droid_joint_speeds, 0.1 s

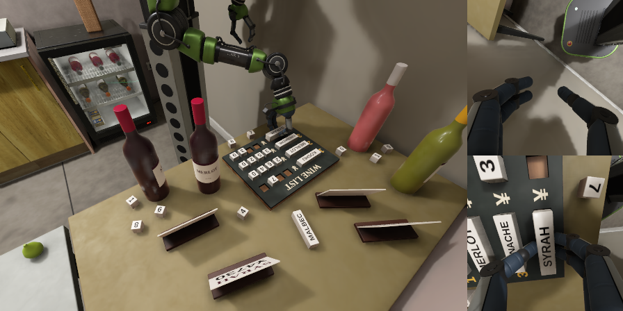R joints -17 -11 90 -33 -56 -119, 413 -164 868, -3 2 -100, -86 51 4, 19, tips 0 -17 144, 12 19 146, -12 19 146. L joints 7 -60 144 -3 -105 -7, 118 225 1044, 32 0 -95, -95 0 -32, 36, tips 0 27 145, 12 -26 146, -12 -26 146. Torso joints 831. Base. Camera 516 -819 1389, -28 64 -72, 92 40 -1

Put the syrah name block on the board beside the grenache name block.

[0.00, 0.02, -0.06, -0.01, 0.04, 0.03, 0.97, 0.000, 0.000, 0.000, 0.000, 0.000, 0.000, 0.000, 0.000, 0.000, -0.01, 0.00, 0.00, 0.00, 0.00, 0.01, 0.72, 0.000, 0.000, 0.000, 0.000, 0.000, 0.000, 0.000, 0.000, 0.000, 0.000, 0.000, 0.000, 0.00]
